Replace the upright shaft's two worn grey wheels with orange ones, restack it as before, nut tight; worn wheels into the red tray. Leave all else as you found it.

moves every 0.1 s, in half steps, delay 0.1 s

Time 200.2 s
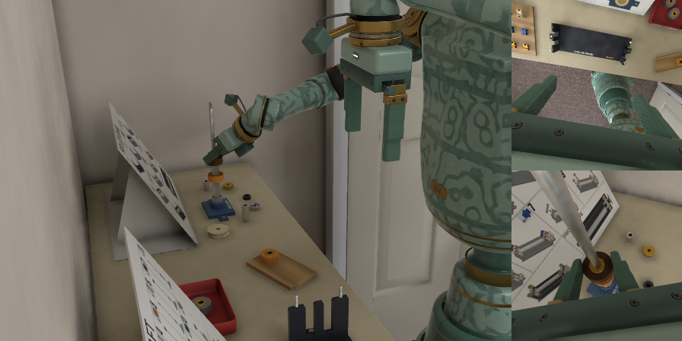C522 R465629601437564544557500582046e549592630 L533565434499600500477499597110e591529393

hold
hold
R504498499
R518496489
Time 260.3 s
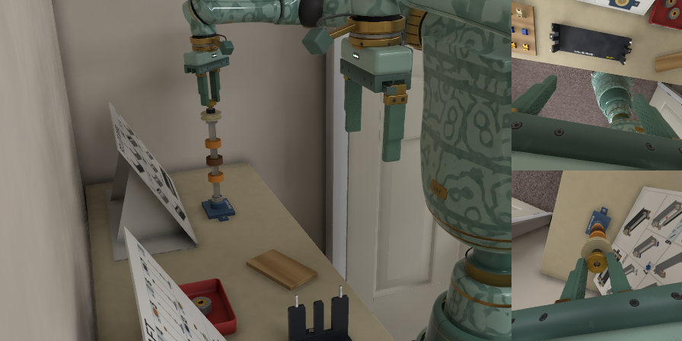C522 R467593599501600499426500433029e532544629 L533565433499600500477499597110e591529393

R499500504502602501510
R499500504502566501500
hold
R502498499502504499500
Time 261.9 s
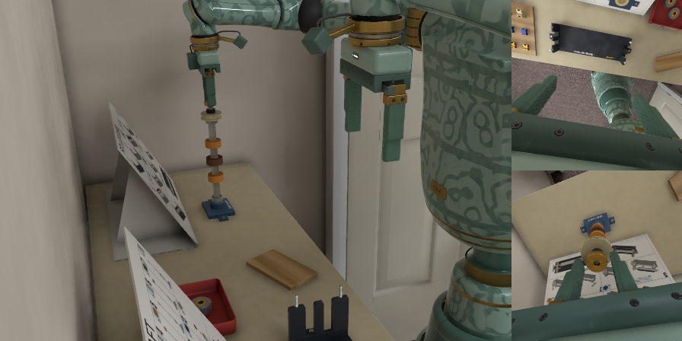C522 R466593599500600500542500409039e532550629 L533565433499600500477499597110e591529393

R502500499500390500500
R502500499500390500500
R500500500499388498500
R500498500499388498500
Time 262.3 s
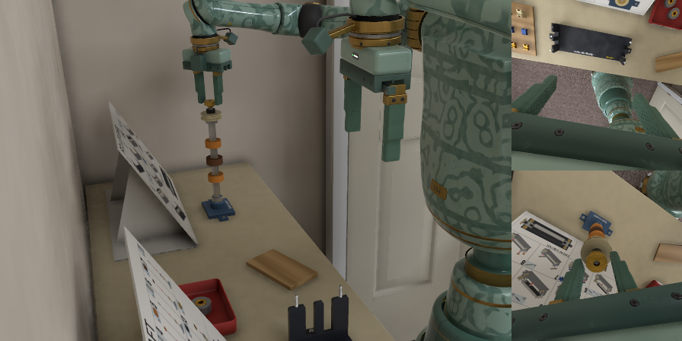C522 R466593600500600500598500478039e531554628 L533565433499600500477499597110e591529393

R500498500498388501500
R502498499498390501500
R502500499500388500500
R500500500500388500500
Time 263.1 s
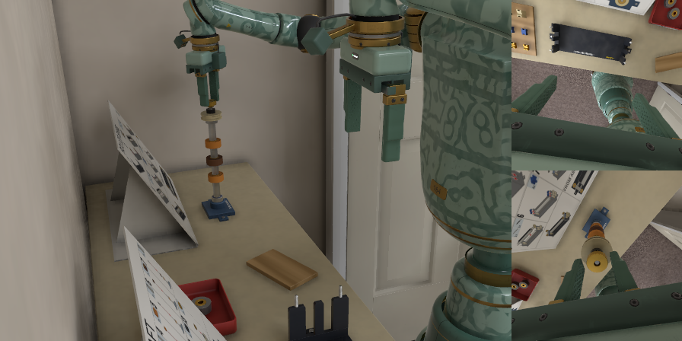C522 R466593599500600500515500599039e530561626 L533565434499600500477499597110e591529393

R500500500498388499500e499508496
R502500499498390501500e501502502
R502498501498388501500
R502498499500388500500
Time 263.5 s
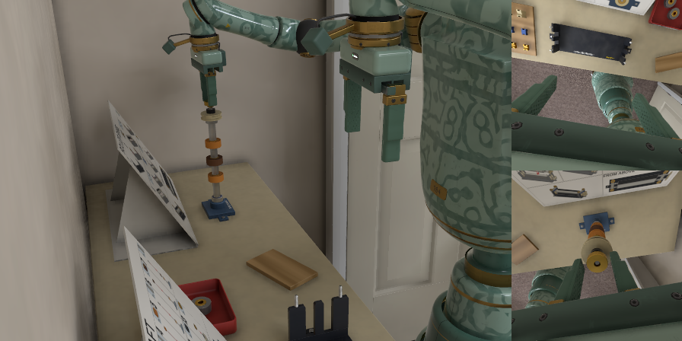C522 R467593600500600500438500578039e530563625 L533565434499600500477499597110e591529393

R500500500500396500500
R500500500499434498500
R500500500499474498500
hold
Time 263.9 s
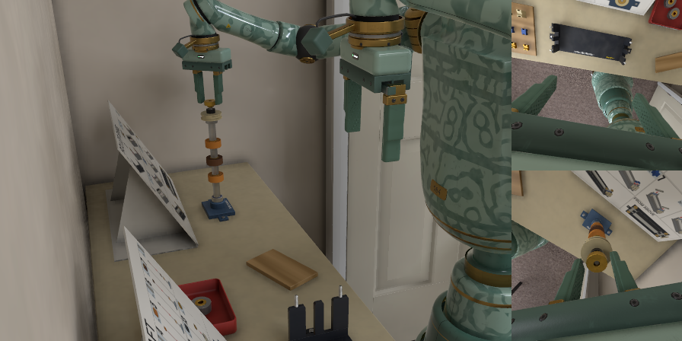C522 R466593600500600500408500539039e529565623 L533565433499600500477499597110e591529393

hold
R502498499500502500486
hold
hold
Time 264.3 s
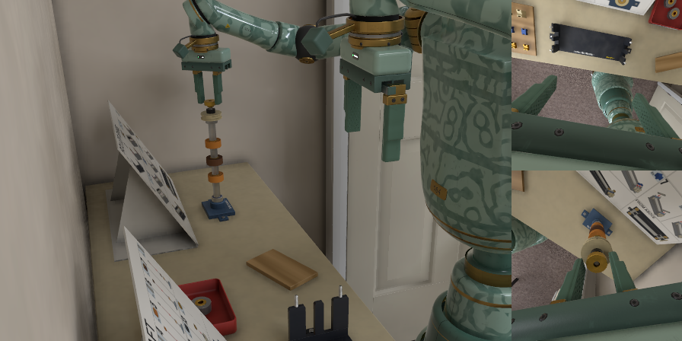C522 R466593599501600500408501539029e529565623 L533566433499600500477499597110e591529393

hold
R502498501500508500493
R502498501501546502504
R502498501501586502500
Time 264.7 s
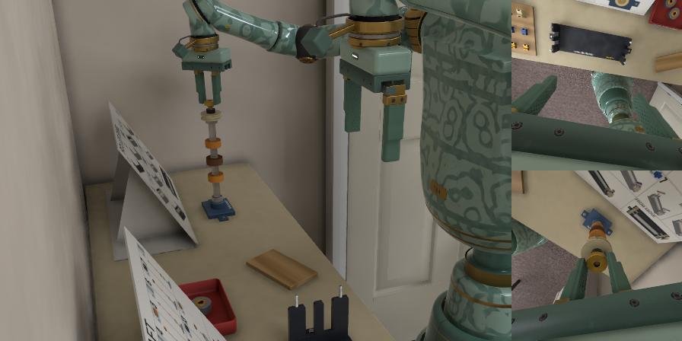C522 R466593599500600500414500551029e530565624 L533566433499600500477499597110e591529393

R502498501502608499500
R502498501502616499500
R502500501502616501500
R502500501502614501500
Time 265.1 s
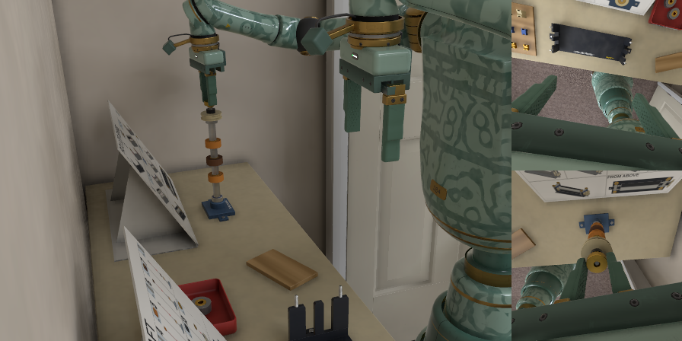C522 R466593600499600500486500599029e530560627 L533565434499600500477499597110e591529393

R502500501502614499500
R504500499502616499500
R504500499502614499500
R504500499500612500500
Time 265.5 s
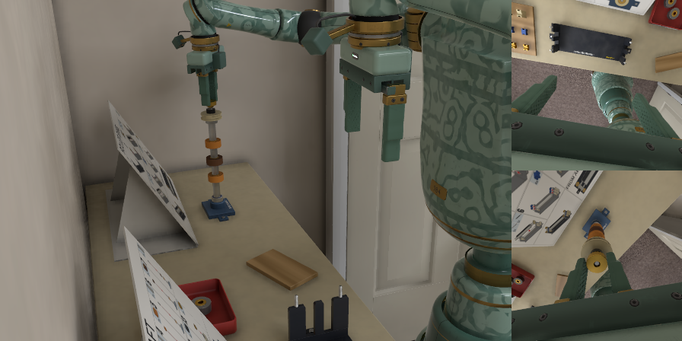C522 R466593600499600500555500583029e531556628 L533566434499600500477499597110e591529393

R502500499500614500500
R502500499500614500500
R502500499500616500500
R501500498502614499500
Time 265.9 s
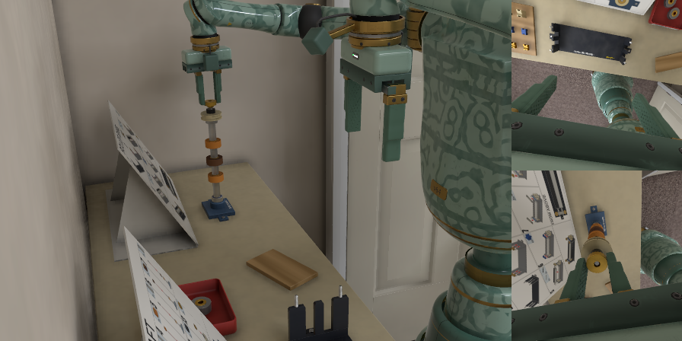C522 R466593600500600500599500515029e532552629 L533565434499600500477499597110e591529393

R501500498502612499500
R501500498500614500500
R499500498501612502500
R500500500501612502500
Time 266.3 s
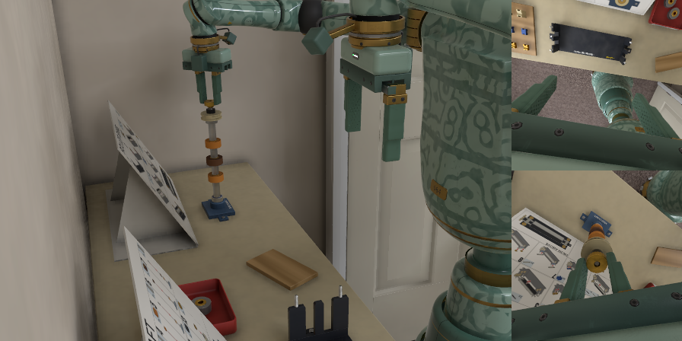C522 R467593600500600500571500430029e532549629 L533565434499600500477499597110e591529393

R500500500501612502500
R500500500502612501500
R498500501502614501500
R498500501502614501500
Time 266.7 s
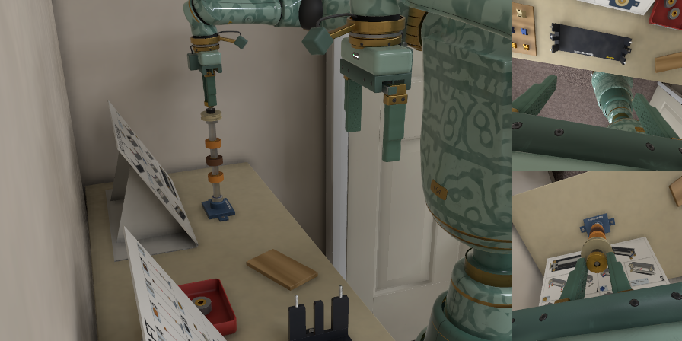C522 R467593599500600500497500400029e532546629 L533565433499600500477499597110e591529393

R498500501502612501500
R499500502502614501500
R499500502502612501500
R499500502502606501510
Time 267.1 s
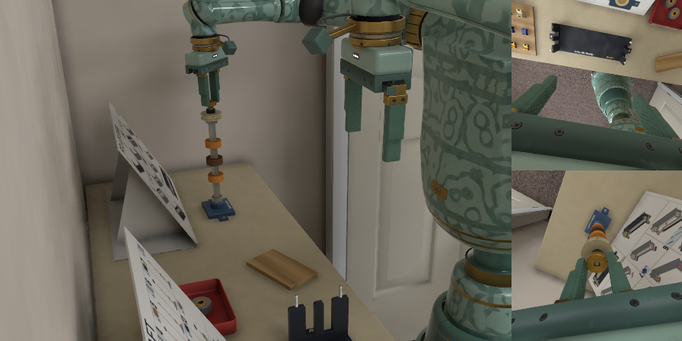C522 R467593599500600500425500434032e532543629 L533565433499600500477499597110e591529393

R499500504502568501509
R501500502500518500500
R502498499500460500500
R502498499500416500500e500502500
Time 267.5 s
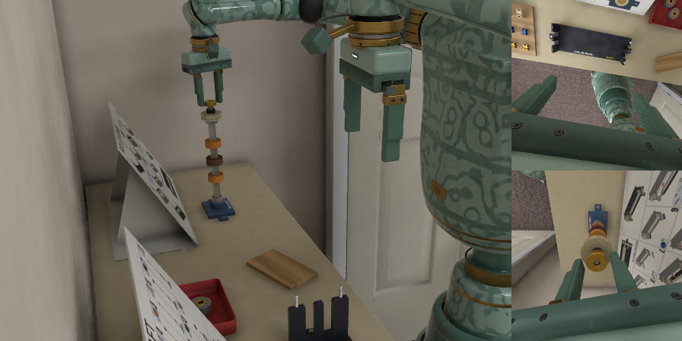C522 R466594599500600500425500434038e532542629 L533565433499600500477499597110e591529393

R500498500500396500500
R500500500498394499500
R502502499499392498500
R500500500500392500500
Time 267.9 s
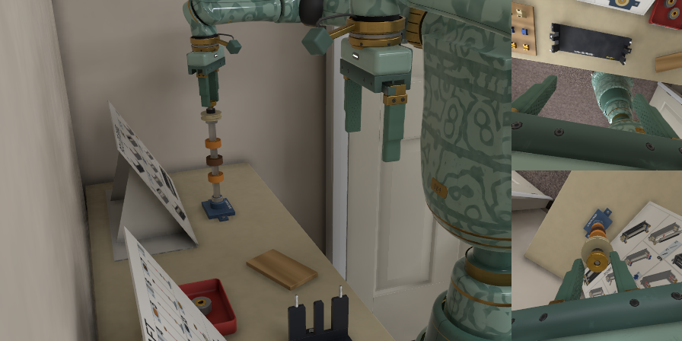C522 R466594599500600500494500400038e532544629 L533566434499600500477499597110e591528393

R500498500500392500500
R502498501499394498500
R502498499498392499500
R500500500498394499500
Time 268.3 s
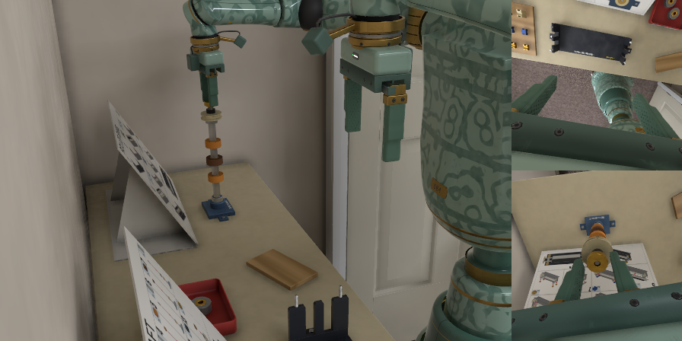C522 R467593600500600500558500419038e532548629 L533565433499600500477499597110e591528393

R500500500500394500500
R501500498500392500500
R502498499500392500500
R500498500500392500500
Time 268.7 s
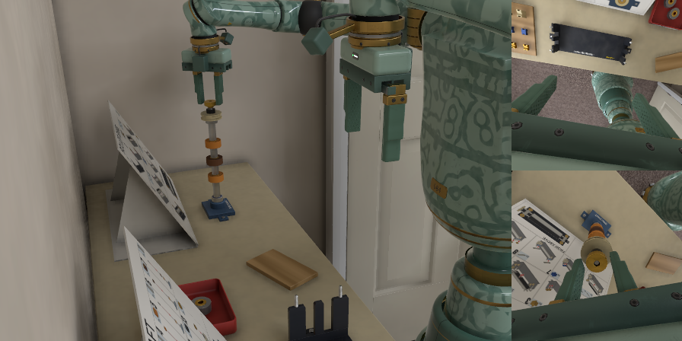C522 R466593599500600500600500494038e532551629 L533565433499600500477499597110e591528393

R500500500500394500500
R500500500499394498500
R502498499498392499500
R502498499498394499500
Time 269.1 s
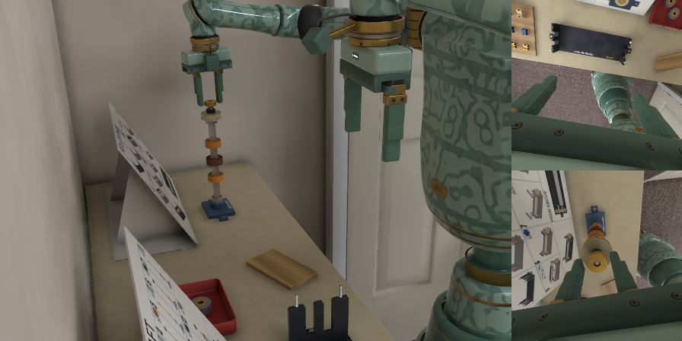C522 R466594600500600500581500558038e531555628 L533565433499600500477499597110e591528393

R502500499500394500500
R500500500500394500500
R500500500498394501500
R500498500498394501500
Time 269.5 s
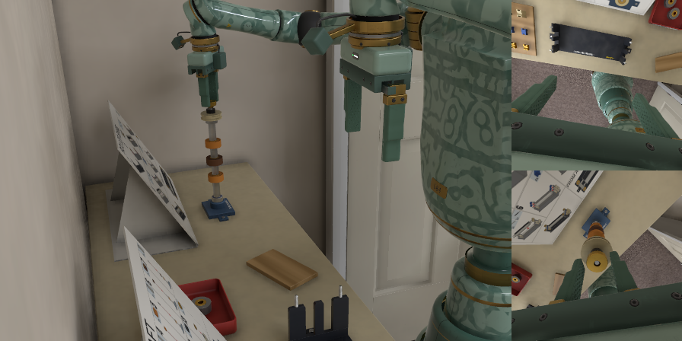C522 R466594600500600499507501600038e531558627 L533566433499600500477499597110e591528393

R502498499500394500500
R502498499500394500500
R502500499499392498500
R500500500499392498500
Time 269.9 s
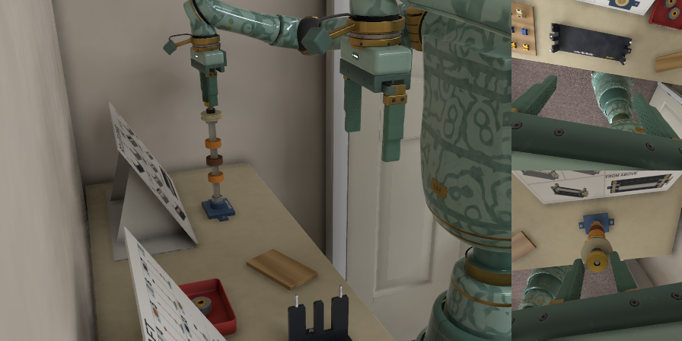C522 R467594600500600500435500576038e530562626 L533565433499600500477499597110e591528393

R500500500499392498500
R500498500498402501500
R502498499500438500500
R502500499500476500500
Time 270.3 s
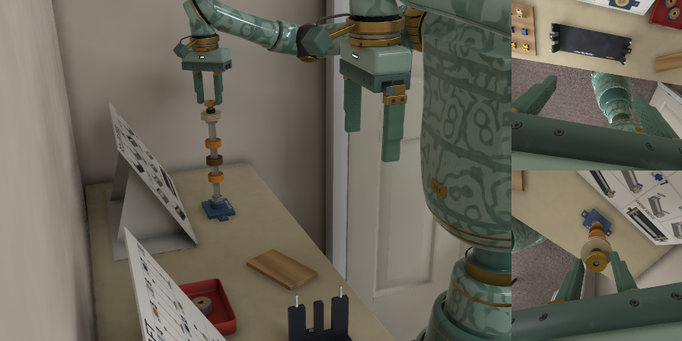C522 R466594600500600500404500530038e530565624 L533565434499600500477499597110e591528393

hold
hold
R500498500500502500487
hold
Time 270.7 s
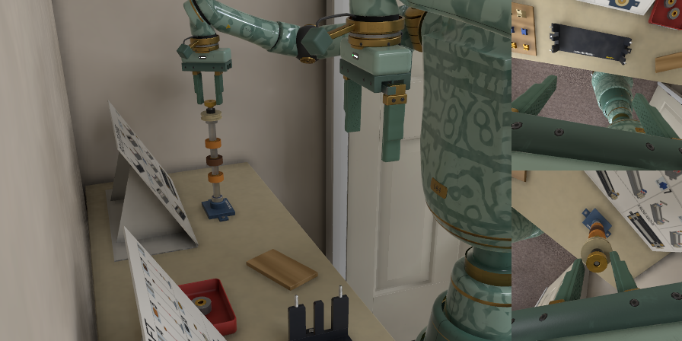C522 R466594599500600500404500528029e530565623 L533565434499600500477499597110e591528393

hold
R500498500500500500493
R500498500500508500500
R500498500500546500500
R500498500500586500500
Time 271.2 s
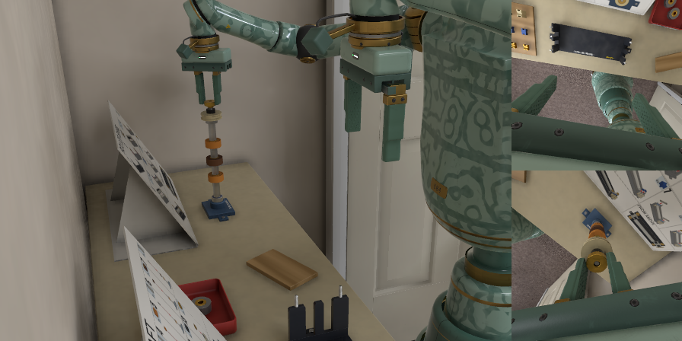C522 R466594599500600500409500541029e530565624 L533565434499600500477499597110e591528393

R502500501502608501500
R502500501502612501500
R502500499502614499500
R502500499502614499500
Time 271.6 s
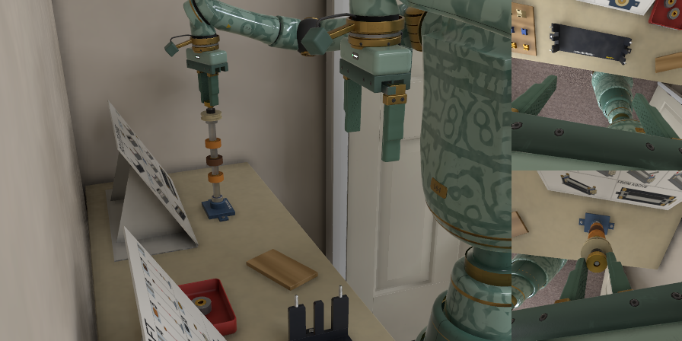C522 R466594600500600500456500590029e531560626 L533566434499600500477499597110e591528393

R502500499502614499500
R502500499502612501500
R502500499502614501500
R502500499500612500500
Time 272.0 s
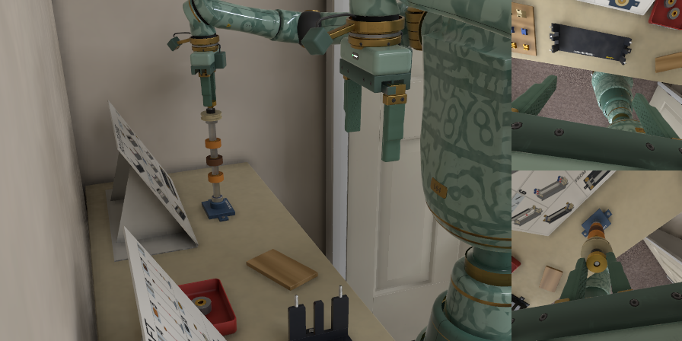C522 R466594600499600500537500593029e531556628 L533565434499600500477499597110e591528393

R502500499500612500500
R502500499502612499500
R502500499500612500500
R502500499500612500500
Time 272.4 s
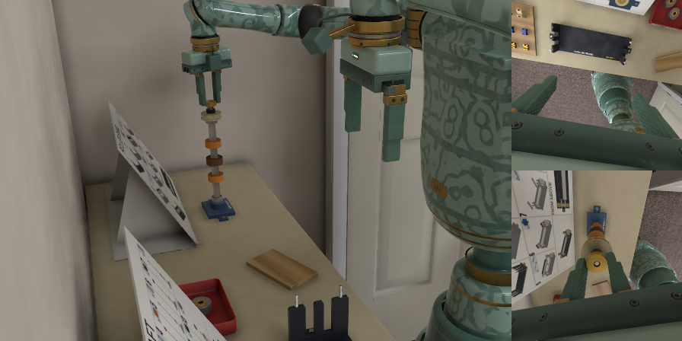C522 R466594600500600500593500536029e532552629 L533565434499600500477499597110e591528393

R502500499500614500500
R502500499502614499500
R500500500502612499500
R500500500502614501500
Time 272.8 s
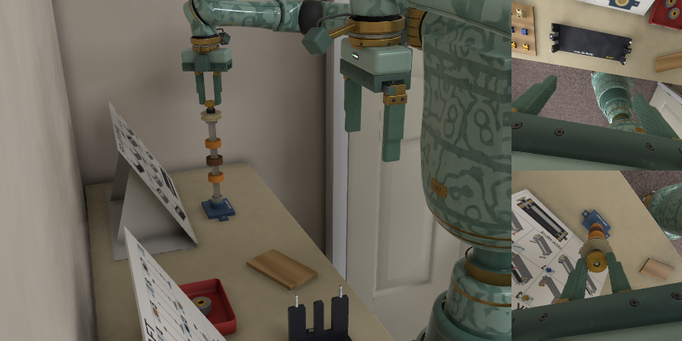C522 R467594600500600500590500456029e532549629 L533565434499600500477499597110e591528393

R500500500501612502500
R500500500501614502500
R500500500502614501500
R500500500502614501500
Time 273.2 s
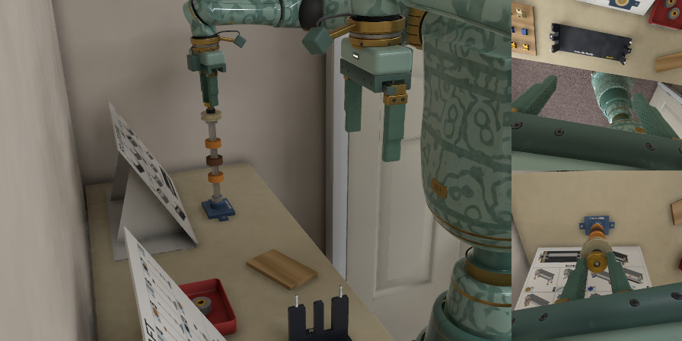C522 R467594599500600500518500402029e532546629 L533565433499600500477499597110e591528393

R499500502502612501500
R499500502502612501500
R499500502502612501500
R499500502502604499510
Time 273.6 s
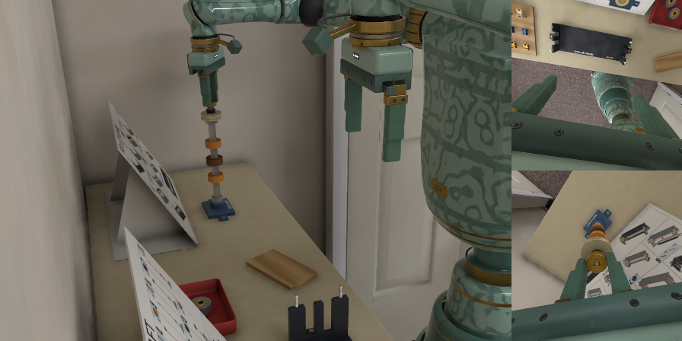C522 R467594599500600500441500419029e532543629 L533565433499600500477499597110e591528393

R499500502500568500509
R501500502
R502498501501504502500
R502498499500492500500
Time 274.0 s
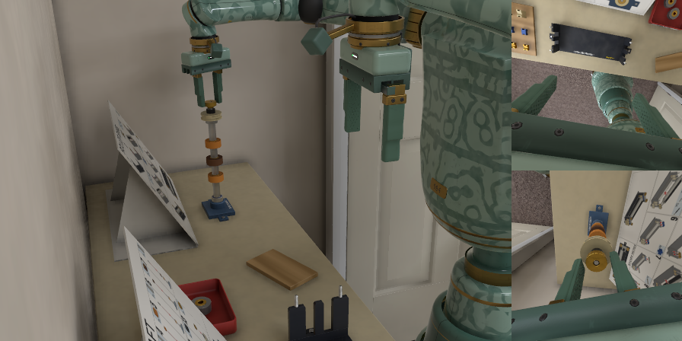C522 R466594600500600500419500441038e533542629 L533565434499600500477499597110e591528393

R500500500500454500500
R500500500500412500500
R502498499500392500500
R502498499499386498500
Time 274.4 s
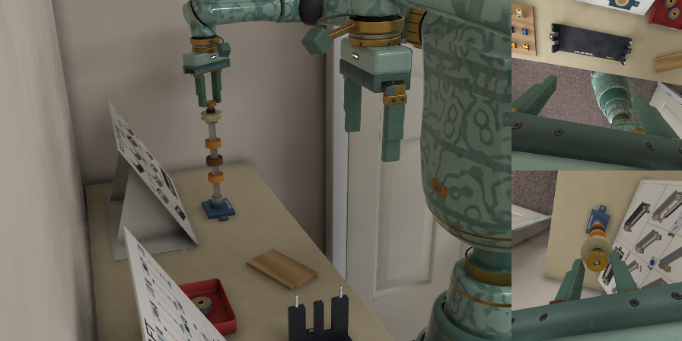C522 R466594600500600500450500413038e532544629 L533566434499600500477499597110e591528393

R502500499499386498500
R500500500500388500500
R500500500498388501500
R500500500498388499500e500508500
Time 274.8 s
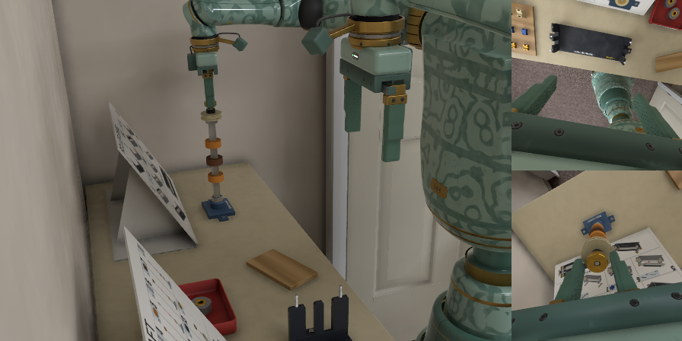C522 R466594600500600500540500408038e532548629 L533565433499600500477499597110e591528393

R502500499499388498500
R502498499500386500500
R500498500500388500500
R500498500500388500500
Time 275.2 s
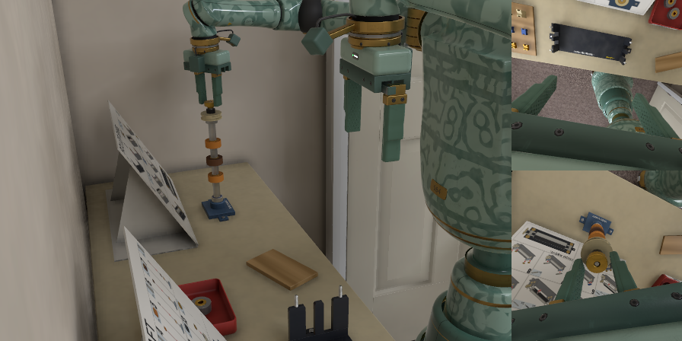C522 R466594600500600500594500467038e532550629 L533565433499600500477499597110e591529393

R500498500498388501500
R502500499499388498500
R502500499499388498500
R500500500500388500500
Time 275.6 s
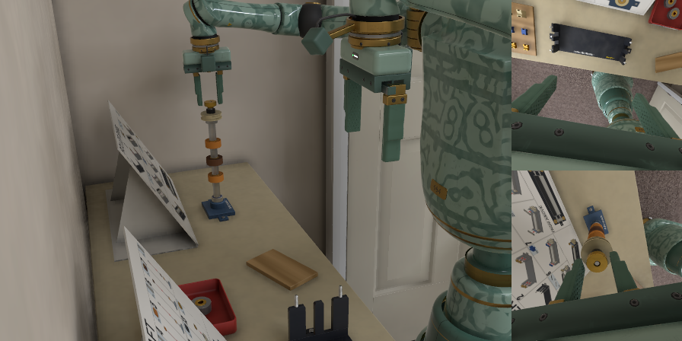C522 R466594599500600500593500537038e531554628 L533565434499600500477499597110e591529393

R500500500498386501500
R502500499498388501500
R502498499500388500500
R502498499500388500500
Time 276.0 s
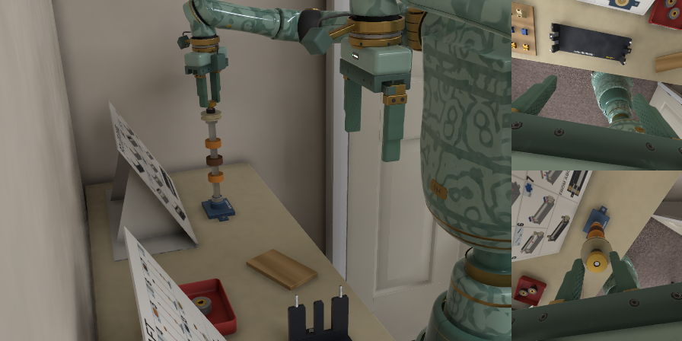C522 R466594600500600500536500593038e531558628 L533565434499600500477499597110e591529393

R499498498499388498500
R500500500499390498500
R500500500498388499500
R502498499498386501500
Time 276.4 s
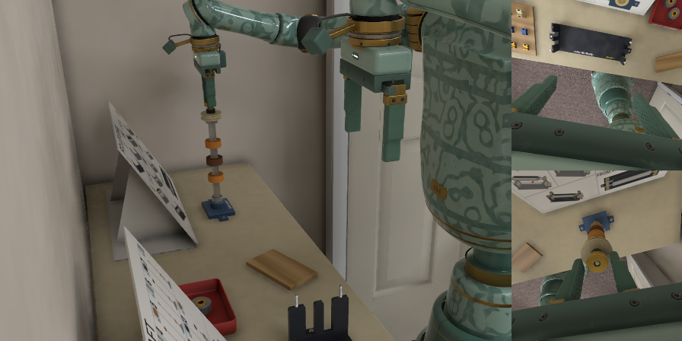C522 R466594600500600500447500585038e530561626 L533565433499600500477499597110e591529393

R502498499500388500500
R502500499500396500500
R500500500499434498500
R500500500500474500500
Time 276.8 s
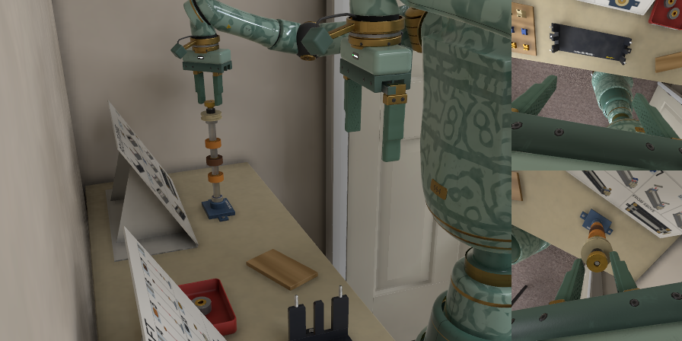C522 R467594599500600500406500534038e530565624 L533565433499600500477499597110e591529393

hold
hold
R502498501500500500487
hold
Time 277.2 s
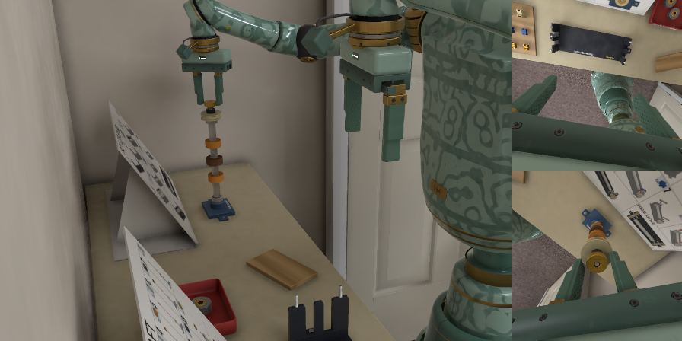C522 R466594599500600500404500530037e530565624 L533565433499600500477499597110e591529393

hold
R500498500500502500493
R500498500500508500500
R500498500500546500500
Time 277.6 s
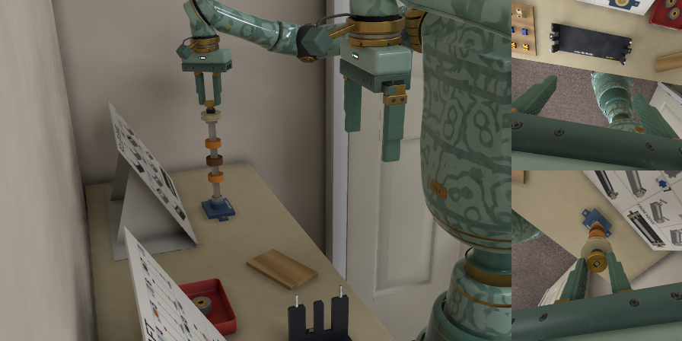C522 R466594599500600500405500531029e530565624 L533565434499600500477499597110e591529393

R500500500500588500500
R502500501502608499500
R502500501502614499500
R502500499502614501500
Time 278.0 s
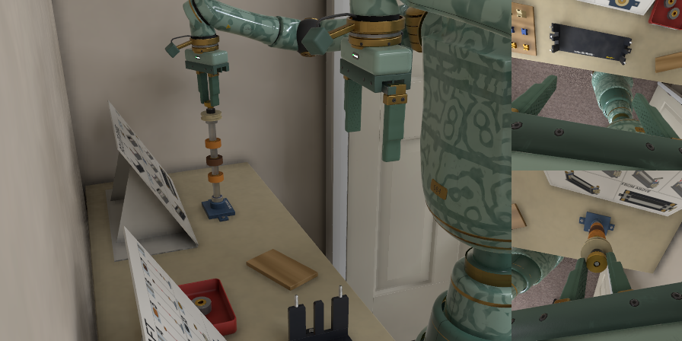C522 R466594600500600500449501586029e530561626 L533566433499600500477499597110e591529393

R502500499502612501500
R502500499502610499500
R502500499500612500500
R502500499502612501500
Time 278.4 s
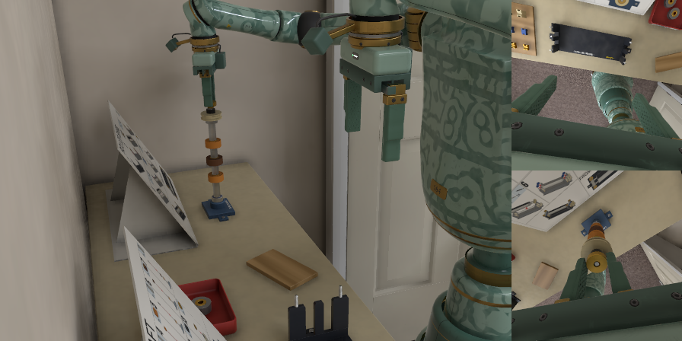C522 R466594600500600500538501592029e531556628 L533566434499600500477499597110e591529393

R502500499502612499500
R502500499500612500500
R502500499500614500500
R502500499502614499500
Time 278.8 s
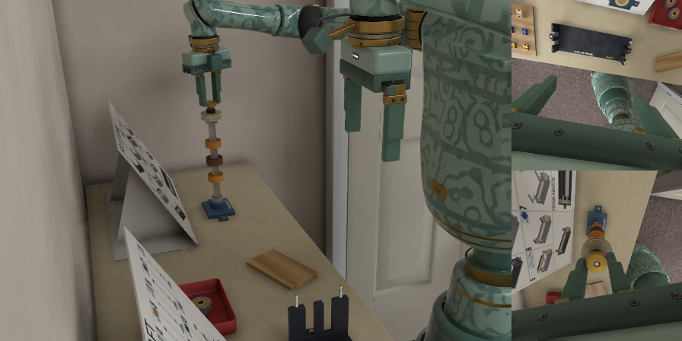C522 R466594600500600500594500535029e532553629 L533565434499600500477499597110e591529393

R502500499502614499500
R502500499500614500500
R500500500501612502500
R500500500502612501500
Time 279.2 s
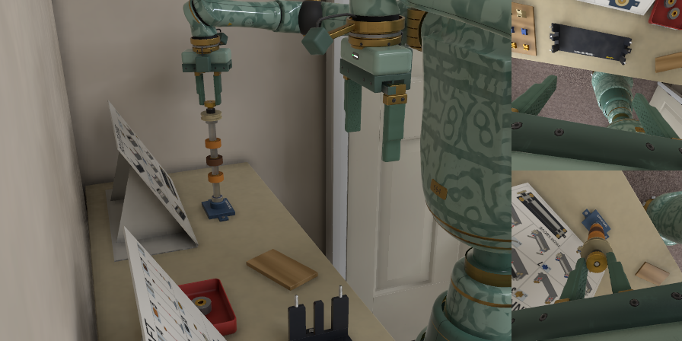C522 R467594600500600500593500464029e532550629 L533565433499600500477499597110e591529393

R500500500502612499500
R500500500501612502500
R500500500501612502500
R500500500502614501500
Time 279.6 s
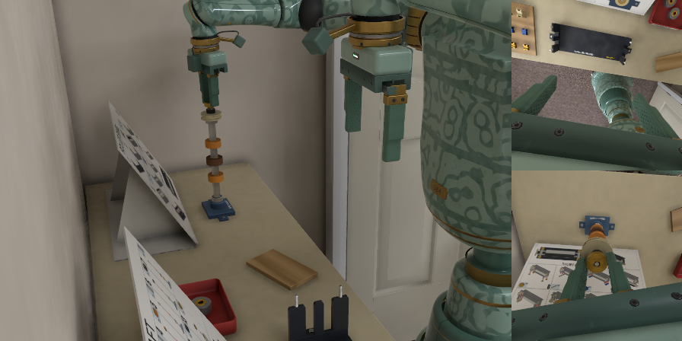C522 R467594599500600500527500404029e532547629 L533565433499600500477499597110e591529393

R500500500502612501500
R499500502502612501500
R499500502502614501500
R499500502502614501500
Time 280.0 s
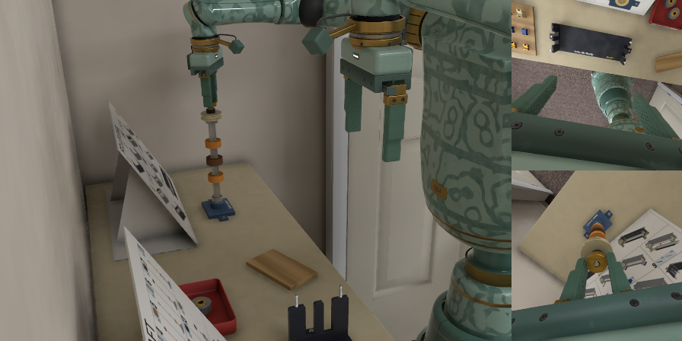C522 R467594599500600500456500410029e532544629 L533565433499600500477499597110e591529393

R499500502502604501510
R499500502500566500509
R501500502500526500500
hold
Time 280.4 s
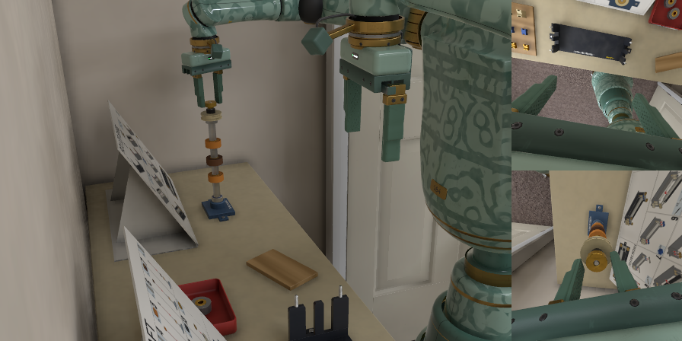C522 R466594600500600500418500443039e532542629 L533565434499600500477499597110e591529393

R502498499500492500500
R502500499500452500500
R500500500500412500500
R500500500500392500500
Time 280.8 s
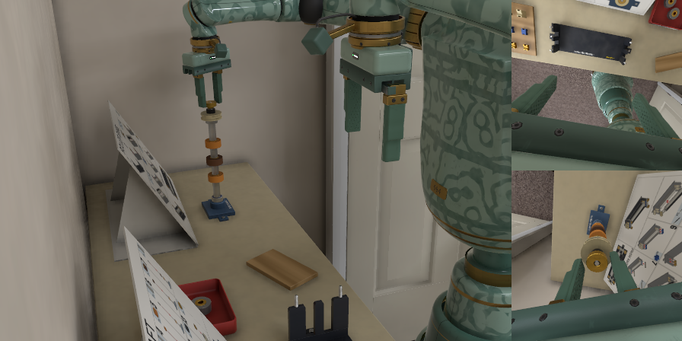C522 R466594600500600500440500420038e532544629 L533565434499600500477499597110e591529393

R502498499499386498500
R502498499499386498500
R500500500498388499500e500508500
R500500500498388501500
